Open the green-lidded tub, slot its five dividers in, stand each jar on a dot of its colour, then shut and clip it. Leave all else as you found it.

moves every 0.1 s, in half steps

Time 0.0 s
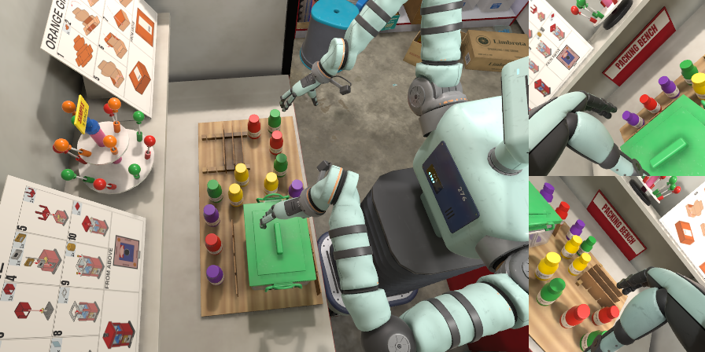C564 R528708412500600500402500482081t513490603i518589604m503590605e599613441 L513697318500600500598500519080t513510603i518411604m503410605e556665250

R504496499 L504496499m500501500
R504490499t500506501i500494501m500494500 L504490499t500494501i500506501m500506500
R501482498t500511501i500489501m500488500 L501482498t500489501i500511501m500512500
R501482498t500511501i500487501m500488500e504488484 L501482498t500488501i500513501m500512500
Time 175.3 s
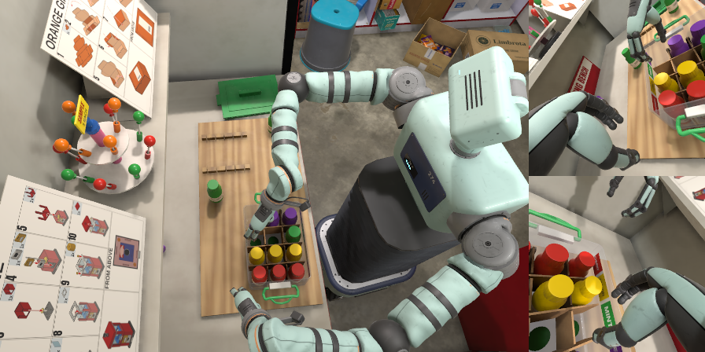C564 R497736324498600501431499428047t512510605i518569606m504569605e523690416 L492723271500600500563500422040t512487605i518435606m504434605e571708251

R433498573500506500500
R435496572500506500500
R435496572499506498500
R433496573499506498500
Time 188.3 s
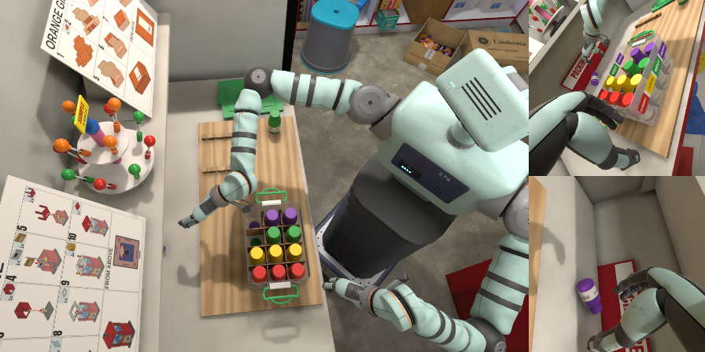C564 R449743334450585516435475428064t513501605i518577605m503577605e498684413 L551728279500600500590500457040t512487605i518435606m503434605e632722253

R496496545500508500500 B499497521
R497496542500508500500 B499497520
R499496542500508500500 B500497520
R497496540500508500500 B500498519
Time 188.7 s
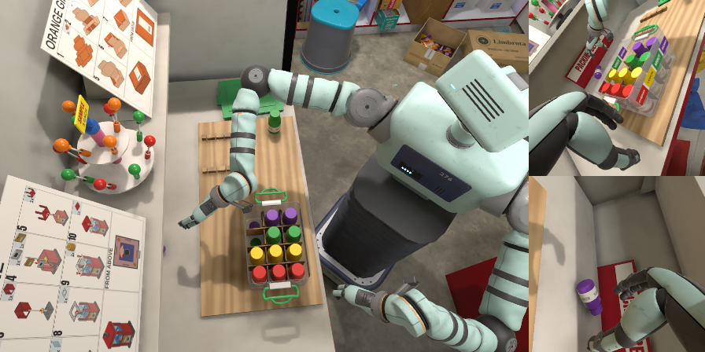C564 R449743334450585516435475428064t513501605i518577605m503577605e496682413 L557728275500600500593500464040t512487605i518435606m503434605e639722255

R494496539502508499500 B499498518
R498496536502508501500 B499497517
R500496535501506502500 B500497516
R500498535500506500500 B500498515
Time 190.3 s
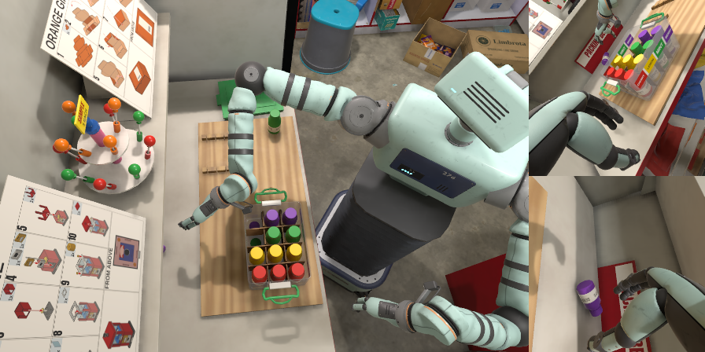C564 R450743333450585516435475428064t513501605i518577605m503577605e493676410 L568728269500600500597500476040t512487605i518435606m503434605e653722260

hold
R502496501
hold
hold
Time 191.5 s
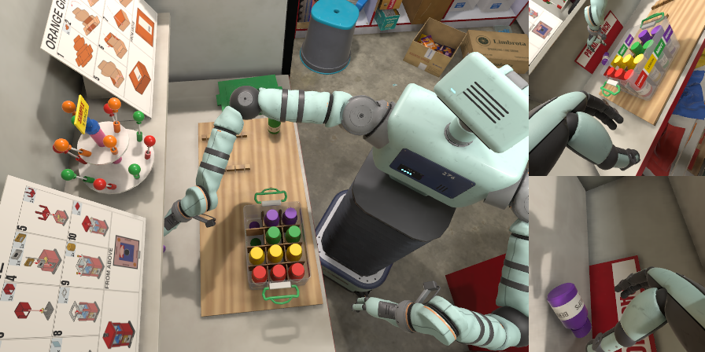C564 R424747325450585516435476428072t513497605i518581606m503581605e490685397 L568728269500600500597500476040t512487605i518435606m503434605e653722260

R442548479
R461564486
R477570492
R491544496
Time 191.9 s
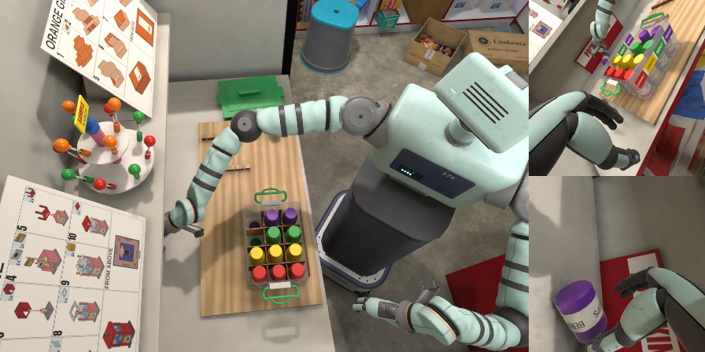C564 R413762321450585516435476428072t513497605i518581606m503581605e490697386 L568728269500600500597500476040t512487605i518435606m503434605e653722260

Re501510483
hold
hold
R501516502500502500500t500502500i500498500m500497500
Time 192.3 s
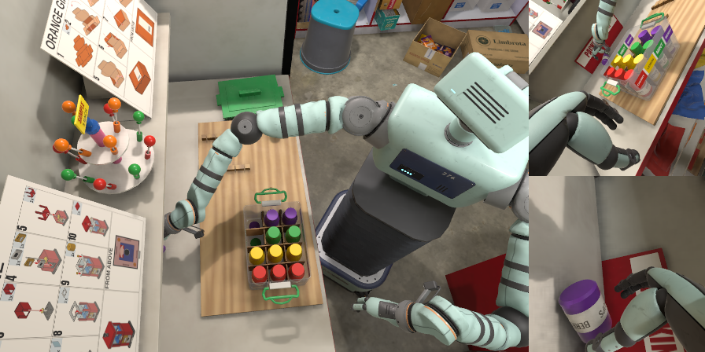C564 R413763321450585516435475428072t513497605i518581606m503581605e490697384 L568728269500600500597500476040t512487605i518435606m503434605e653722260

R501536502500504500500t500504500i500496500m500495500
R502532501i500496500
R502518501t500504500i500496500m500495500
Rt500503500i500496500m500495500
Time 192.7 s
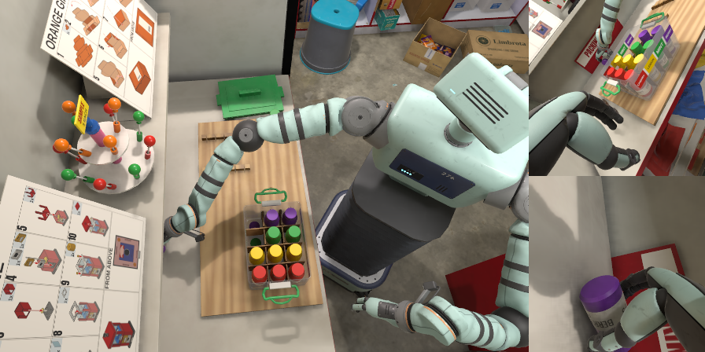C564 R413770321450585517434475429061t513502605i518576606m503575605e491702382 L568728269500600500597500476040t512487605i518435606m503434605e653722260

R503498503t500503500i500496500m500495500
Rt500503500i500496500m500495500
R504496501500498500500t500503500i500496500m500495500
Rt500503500i500496500m500495500
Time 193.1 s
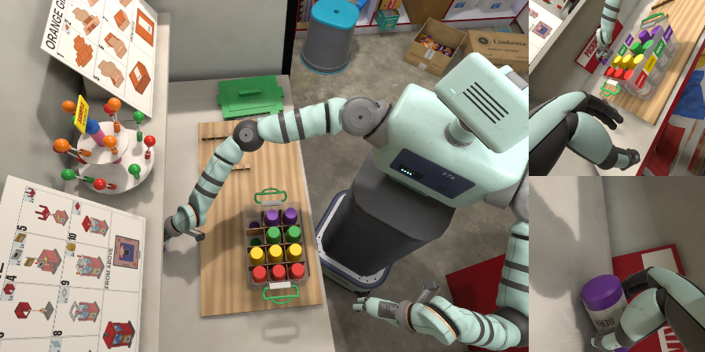C564 R413770321450585516435475429053t513505605i518571605m503570605e491703382 L568728269500600500597500476040t512487605i518435606m503434605e653722260

Rt500504500i500496500m500495500
Ri500495500m500501500
Rt500504500i500495500m500502500
Rt500504500i500495500
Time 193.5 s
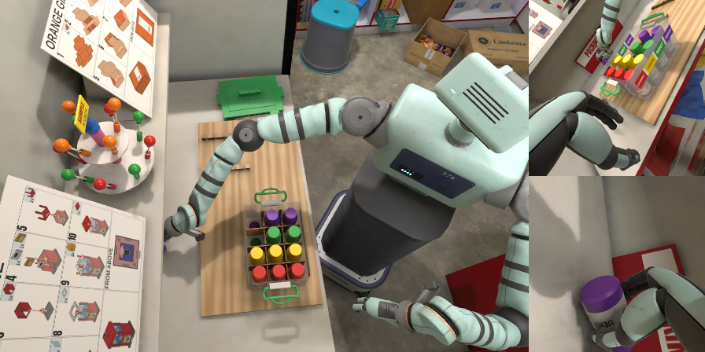C564 R413770321450585516435475428047t513508605i518567606m503569605e491703382 L568728269500600500597500476040t512487605i518435606m504434605e653722260

R502490501t500499500i500500499
R504462505500502500500t500504500i500497500m500498500
R506438515501506502500t500509499i500494499m500496499
R516446548500514500500t500513499i500492499m500495499
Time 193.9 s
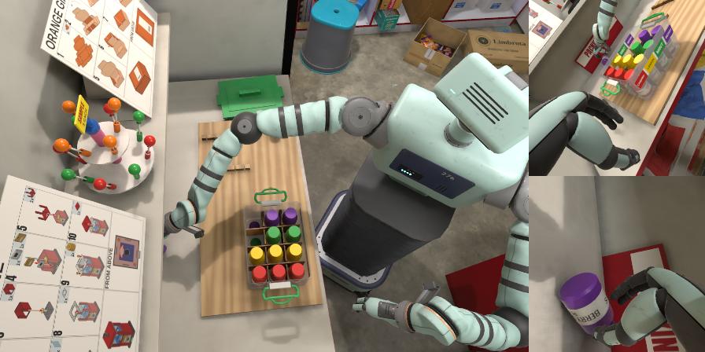C564 R413762324450585518432475431038t513514604i518562605m503567605e490698385 L568728269500600500597500476040t512487605i518435606m503434605e653722260

R524466583500524500500t500512498i500492499m500494499
R527484594500530500500t499500500i500500501m500499500e499470556
R518494562500520500500t500502501i500498501m500496501e499482527
Ri500497501m500496501
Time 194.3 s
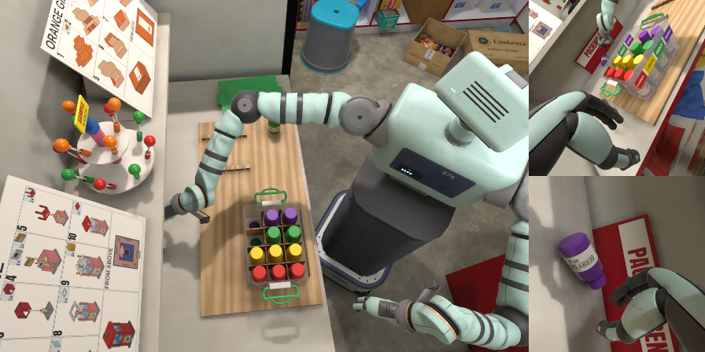C564 R417759339454585525422475442028t513519604i518558605m503562605e490691397 L568728269500600500597500476040t512487605i518435606m503434605e653722260

R503498503t500503500i500495500
R502496501t500505500i500494500m500495500
Rt500505500i500494500m500495500
Ri500494500m500495500
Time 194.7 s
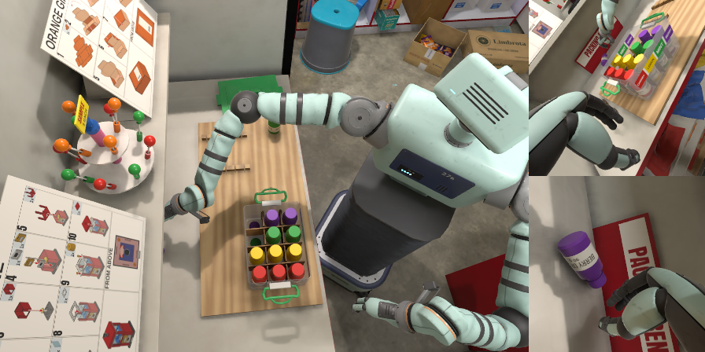C564 R417759339454585526422475443017t513525605i518551606m503556605e490691398 L568728269500600500597500476040t512487605i518435606m503434605e653722260

Rt500504500i500494500m500495500
Rt500505500i500494500m500494500
Rt500505500i500494500m500494500
Rt500505500i500495500m500494500
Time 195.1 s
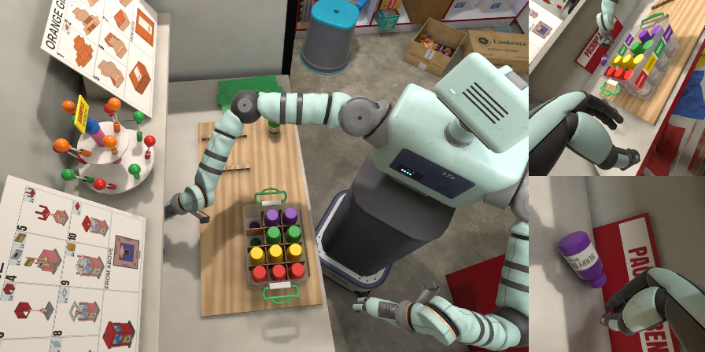C564 R417759339454585526422475443005t513530605i518545606m503549606e490691398 L568728269500600500597500476040t512487605i518435606m503434605e653722260

Rt500499500i500501500m500501500
R502496493502496499500t500492500i500512500m500508500
R499496484504494501500t500486500i500517501m500513500
R498494480504492501500t500483500i500518500m500514500
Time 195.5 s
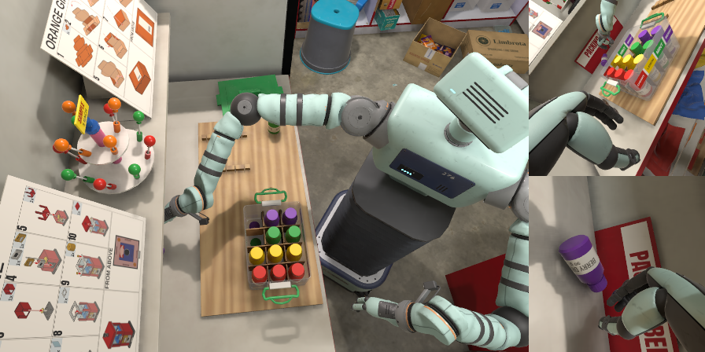C564 R417759337453584526424476440023t513521605i518556606m503558606e490692396 L568728269500600500597500476040t512487605i518435606m503434605e653722260

R498494478504492499500t500482500i500520499m500515500
R498496480504492499500t500481500i500520499m500517500
R498496480504492501500m500514499
R498496480504492501500
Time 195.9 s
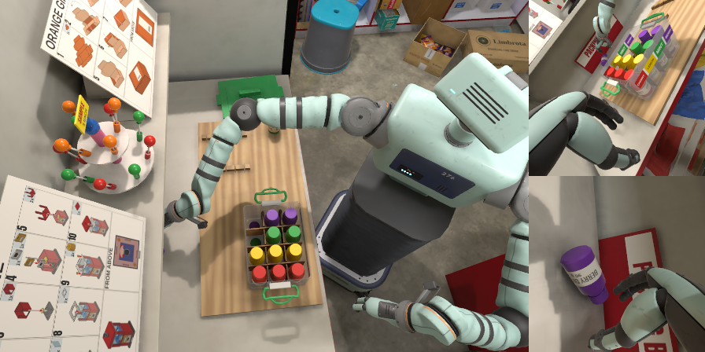C564 R416760332452584526428479434063t513501605i518577606m503576605e489693393 L568728269500600500597500476040t512487605i518435606m503434605e653722260

R498494480504492501500m500504500
R498494480502492499500
R498496480504492499500
R498496480504492501500
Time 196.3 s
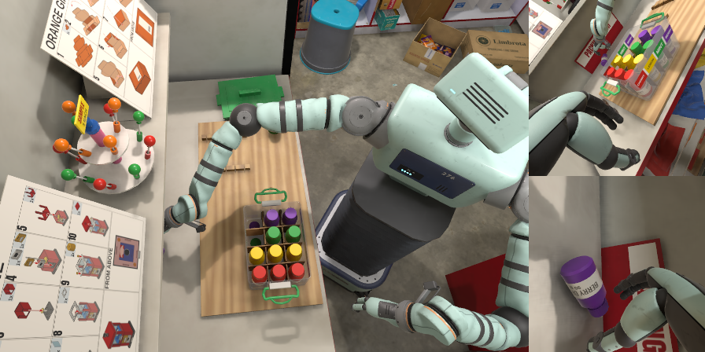C564 R414759327451583526432482429067t513500605i518578605m503579605e489694389 L568728269500600500597500476040t512487605i518435606m503434605e653722260

R498494480504492501500
R499496482504492499500
R499496482504492499500
R498496480504492501500
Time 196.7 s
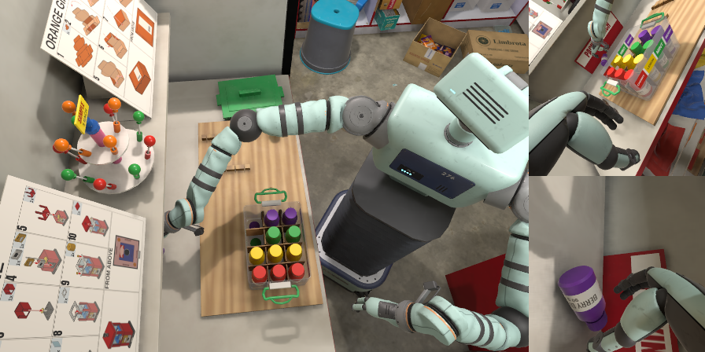C564 R413759322450583525436484424067t513500605i518578605m503579606e490695385 L568728269500600500597500476040t512487605i518435606m503434605e653722260

R498494480504492501500
R498496480504492499500
R499496482504492499500
R501494487502494501500
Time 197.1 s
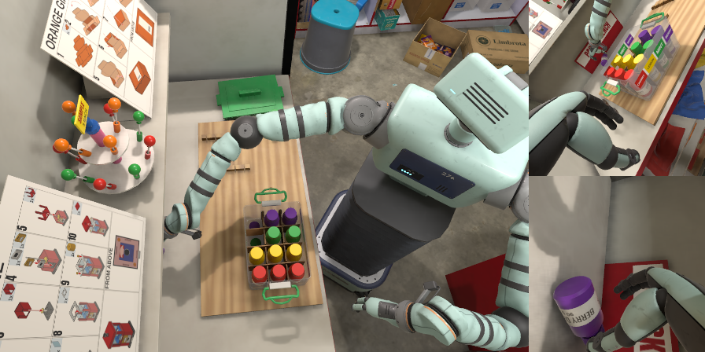C564 R412759318449582525440487421067t513500605i518578605m503579606e490696380 L568728269500600500597500476040t512487605i518435606m503434605e653722260

R501496498
R502512501
R505530503
R504538501
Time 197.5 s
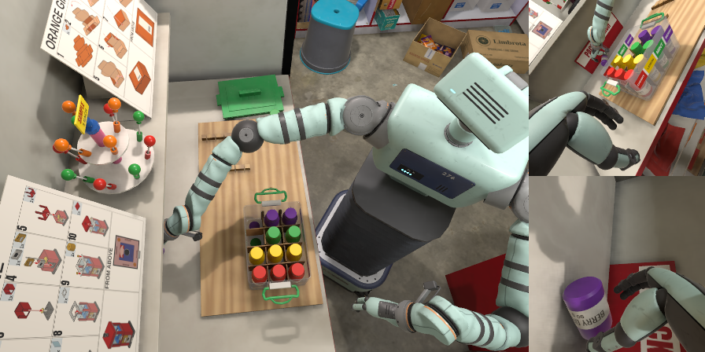C564 R412764318448582525441487420067t513500605i518578605m503579606e491698378 L568728269500600500597500476040t512487605i518435606m503434605e653722260

R502538501
R504532501
R504522501
R505510503
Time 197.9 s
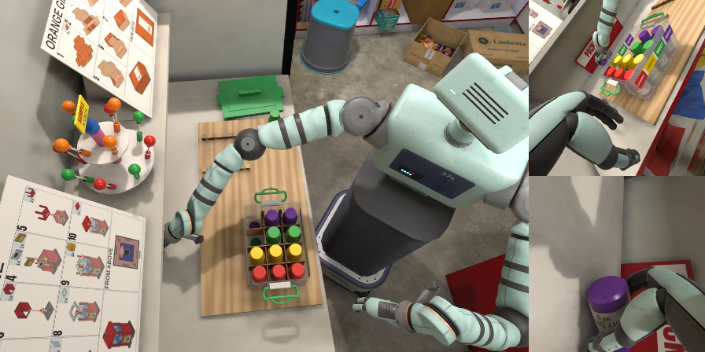C564 R412772318448582525441487420067t513500605i518578605m503579606e492704375 L568728269500600500597500476040t512487605i518435606m503434605e653722260

hold
R504496501
hold
Ri500498500m500498500
Rt500503500i500496500m500495500
Ri500496500
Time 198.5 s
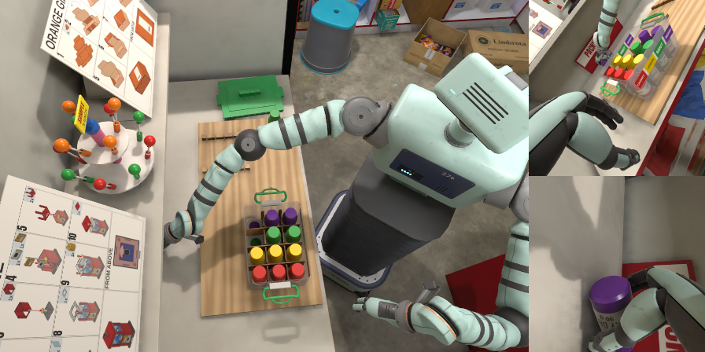C564 R412772318448582525441487420062t513501605i518576605m503576606e492704375 L568728269500600500597500476040t512487605i518435606m503434605e653722260

Rt500503500i500496500m500495500
Rt500503500i500496500m500495500
R504496501500498500500t499503500i500496500m500495500
Rt499503500i500495500m500495500
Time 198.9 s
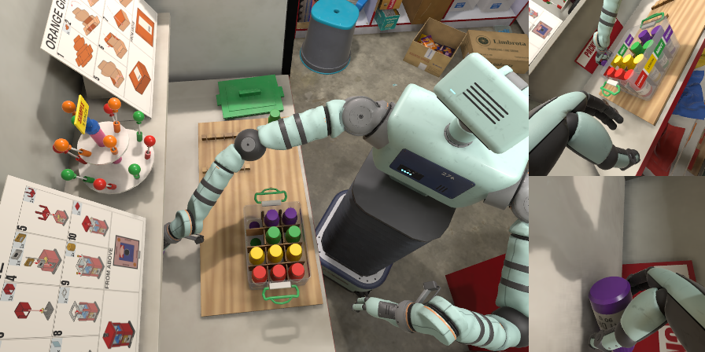C564 R412772318448582525442487420055t513504605i518572605m503571606e492704375 L568728269500600500597500476040t512487605i518435606m503434605e653722260

Rt500503500i500496500m500495500
R502494501t500503500i500495500m500495500
Rt500503500i500495500m500494500
R504496501500502500500t500503500i500495500m500494500
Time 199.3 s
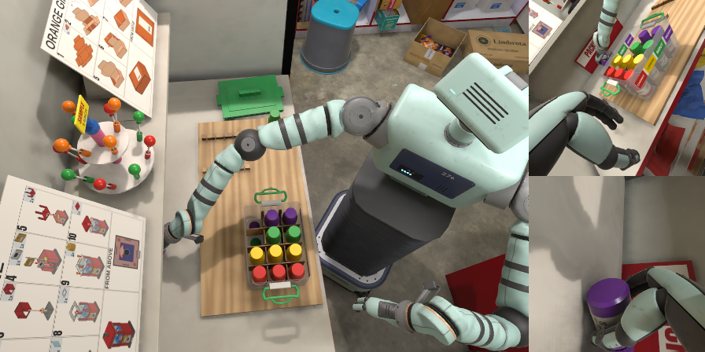C564 R412772318448582524442487420045t513507605i518565605m503564606e492704375 L568728269500600500597500476040t512487605i518435606m503434605e653722260

Rt500503500i500495500m500499500
R505494503t500499500i500495500
R503488503i500494500
R502482501t500503500i500498500m500497499
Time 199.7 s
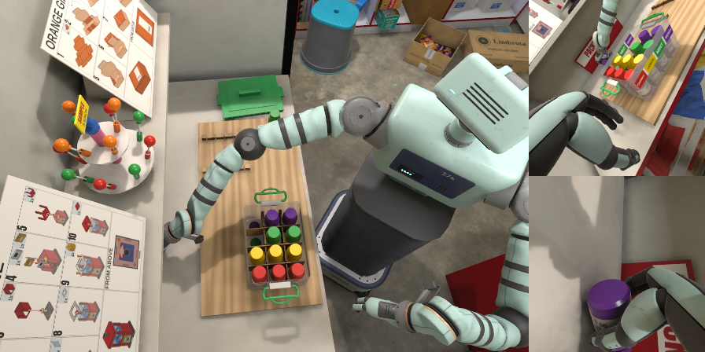C564 R412771318448582525441487420044t513506605i518560606m503564606e492704375 L568728269500600500597500476040t512487605i518435606m503434605e653722260

R504472501t500510499i500497499m500496499
R504466501t501515499i500495499m500495499e494478502
R504474501i500494498
Rt500514498i500491498m501493498
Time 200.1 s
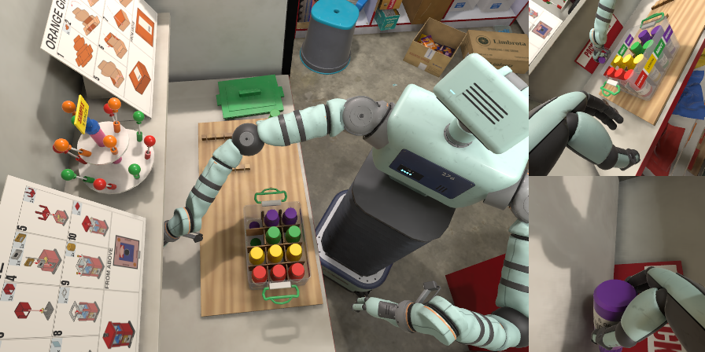C564 R412766318448582525441487420041t513508605i518561605m503563605e491700377 L568728269500600500597500476040t512487605i518435606m503434605e653722260

hold
hold
Rt500514499
hold
R507492502
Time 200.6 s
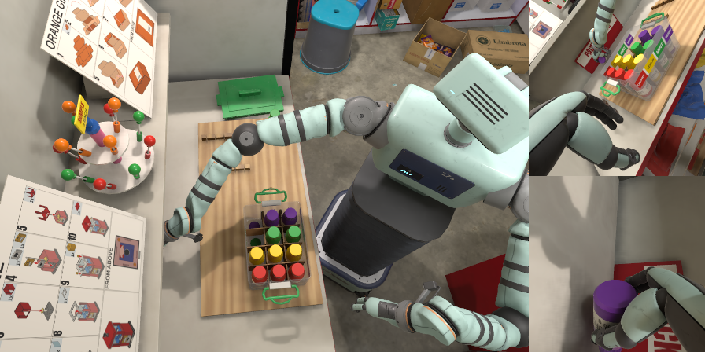C564 R412766318448582525441487420041t513508604i518560605m504562605e491700377 L568728269500600500597500476040t512487605i518435606m503434605e653722260

hold
hold
hold
R509482516500506500500
R512470534500512500500
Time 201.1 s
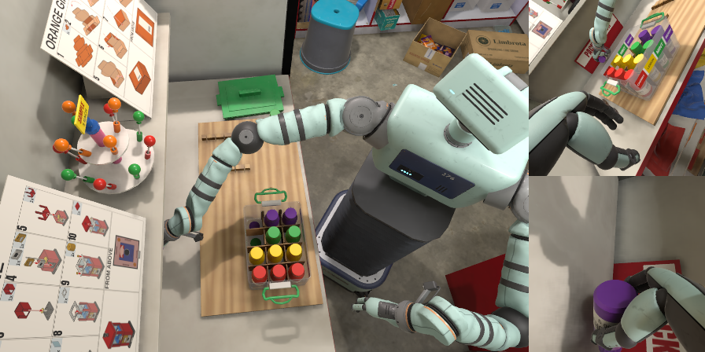C564 R413766318448582525441487421041t513508605i518560605m504562605e491698379 L568728269500600500597500476040t512487605i518435606m503434605e653722260

R515478552500518500500
R519490565500522500500
R518494570500524500500
R518496572500524500500
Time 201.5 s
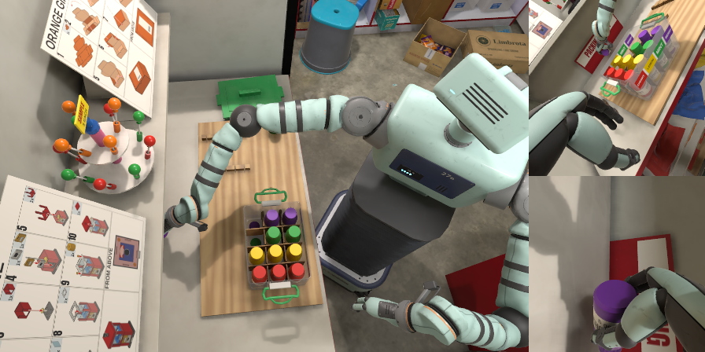C564 R416763331452582532430487430041t513508605i518560605m504562605e489694390 L568728269500600500597500476040t512487605i518435606m503434605e653722260

R518496572500524500500
R518496572500526500500
R518496572500526500500
R518496570502524499500e503482524
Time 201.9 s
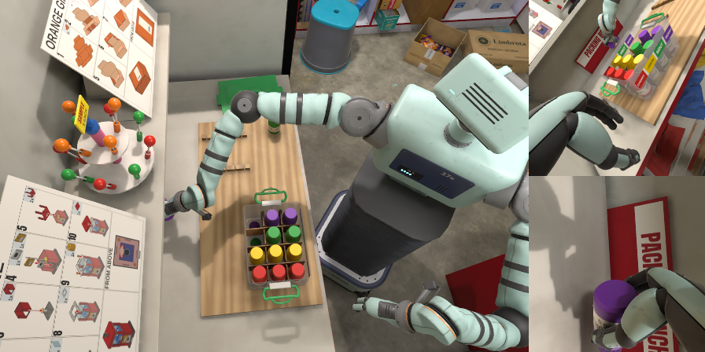C564 R420763349460582541417486446041t513508605i518560605m504562605e490691399 L568728269500600500597500476040t512487605i518435606m503434605e653722260

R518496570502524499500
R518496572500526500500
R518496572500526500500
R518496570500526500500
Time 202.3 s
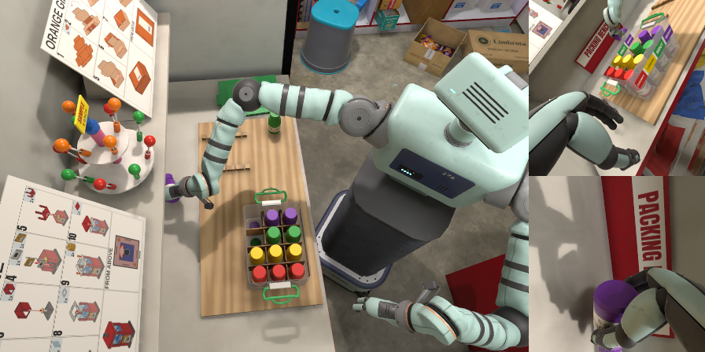C564 R423763363467582547409486461041t513508605i518560605m504562605e491687406 L568728269500600500597500476040t512487605i518435606m503434605e653722260

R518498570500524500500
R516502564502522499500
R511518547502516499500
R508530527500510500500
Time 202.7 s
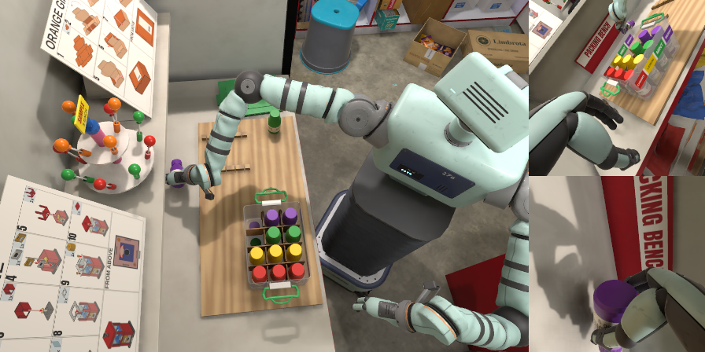C564 R427765379477582553403487478041t513508605i518560605m504562605e492685410 L568728269500600500597500476040t512487605i518435606m503434605e653722260

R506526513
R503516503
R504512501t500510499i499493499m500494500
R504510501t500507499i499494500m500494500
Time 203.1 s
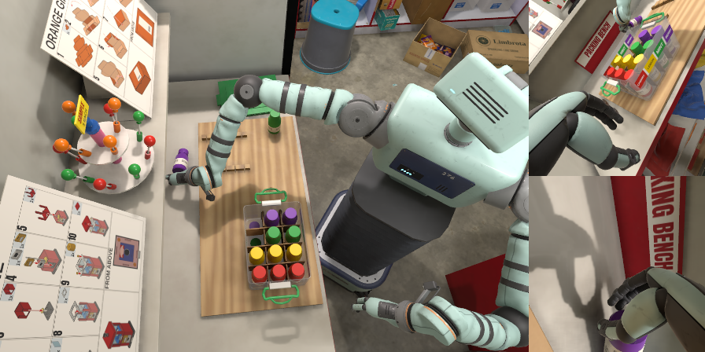C564 R427770380478582553403487480022t514521604i518552604m504557604e492688409 L568728269500600500597500476040t512487605i518435606m503434605e653722260

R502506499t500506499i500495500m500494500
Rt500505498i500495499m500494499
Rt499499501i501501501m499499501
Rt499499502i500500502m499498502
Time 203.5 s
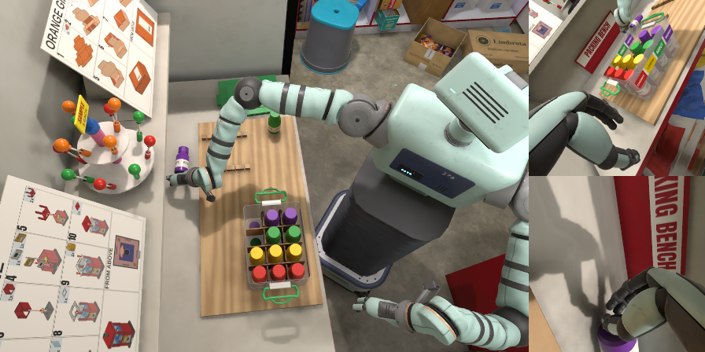C564 R427772380478582553403487480007t514528602i517546603m504549604e492689409 L568728269500600500597500476040t512487605i518435606m503434605e653722260

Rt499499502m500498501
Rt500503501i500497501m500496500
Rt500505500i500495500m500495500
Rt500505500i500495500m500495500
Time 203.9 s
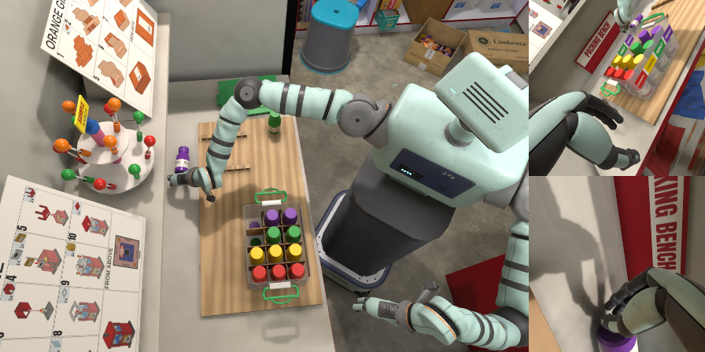C564 R427772380478582553403487480007t513527605i518546606m503547605e492689409 L568728269500600500597500476040t512487605i518435606m503434605e653722260

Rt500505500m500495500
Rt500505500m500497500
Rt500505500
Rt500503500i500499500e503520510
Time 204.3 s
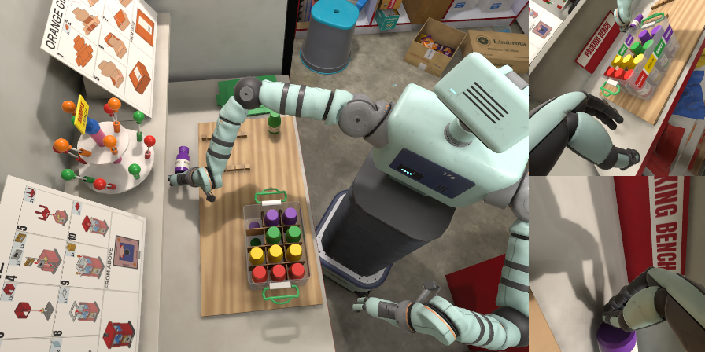C564 R427772380478582553403487480000t513532605i518542605m503542605e492689409 L568728269500600500597500476040t512487605i518435606m503434605e653722260

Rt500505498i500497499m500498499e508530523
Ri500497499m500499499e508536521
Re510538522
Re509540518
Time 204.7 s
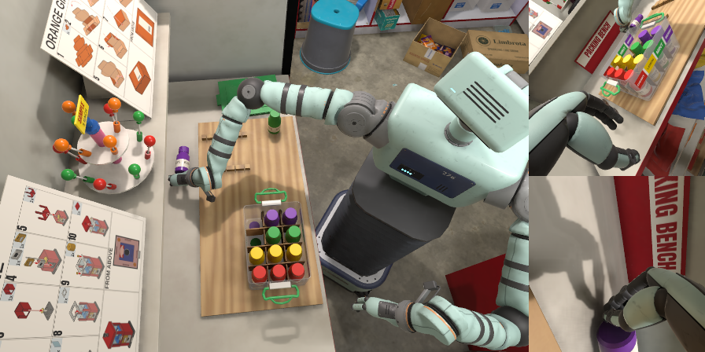C564 R427772380478582553403487480000t512534604i518542605m503541605e494696414 L568728269500600500597500476040t512487605i518435606m503434605e653722260

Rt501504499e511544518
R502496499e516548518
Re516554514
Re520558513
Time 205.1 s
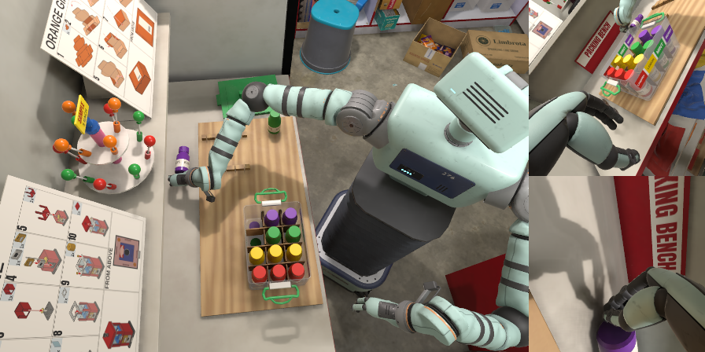C564 R427772380478582553403487480000t512534604i518542605m503541605e497706418 L568728269500600500597500476040t512487605i518435606m503434605e653722260

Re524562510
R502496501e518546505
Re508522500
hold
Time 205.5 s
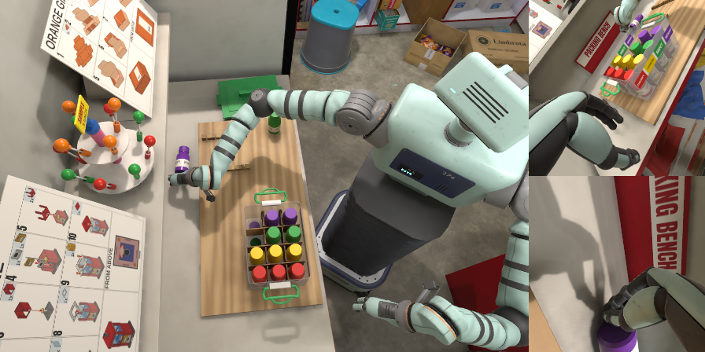C564 R427772380478582553403487480000t512534604i518542605m503541605e501715420 L568728269500600500597500476040t512487605i518435606m503434605e653722260

hold
hold
R503464495496500499500t500501500i499500500m500502501
R502432491491500498500t500490501i501512502m500510501
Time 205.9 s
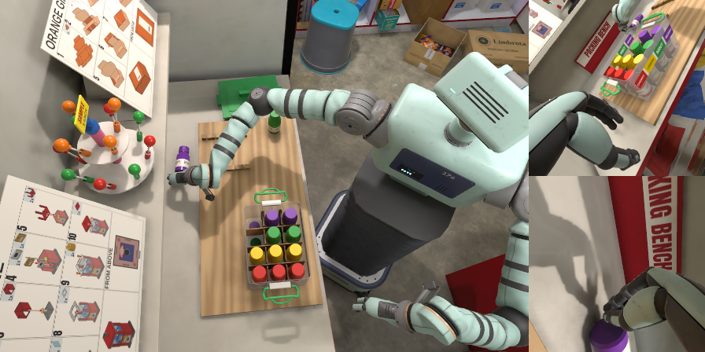C564 R427769380478583552403487480000t512534604i518542605m503542605e500713421 L568728269500600500597500476040t512487605i518435606m503434605e653722260

R502418499480502497500t500477500i501523501m500525501
R503414510471504494500t500475500i500525500m500526500
R503418518467502493500i499520498
R504426522467502493500m500510499
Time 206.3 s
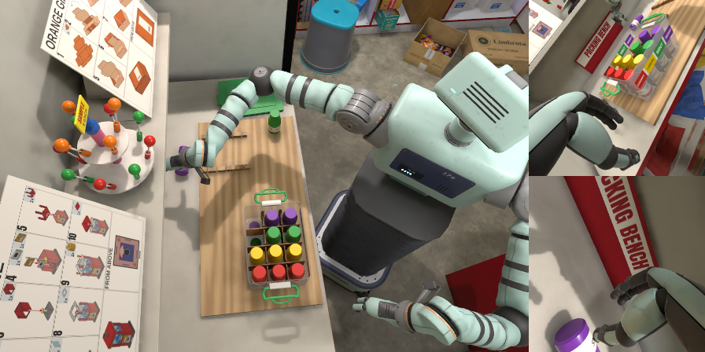C564 R427750381483593532402487485047t512509605i518568606m503569605e501700429 L568728269500600500597500476040t512487605i518435606m503434605e653722260

R503438526467502493500
R502448530467502493500
R502458537467504493500
R504466543467504493500
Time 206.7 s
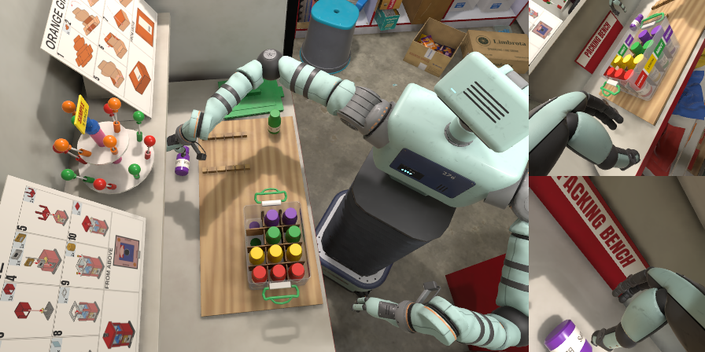C564 R427741386488599510401489489052t512507605i517571606m503572605e507693439 L568728269500600500597500476040t512487605i518435606m503434605e653722260

R504480551467502495500
R504492557469502494500
R503504555469502494500
R504514549467504495500
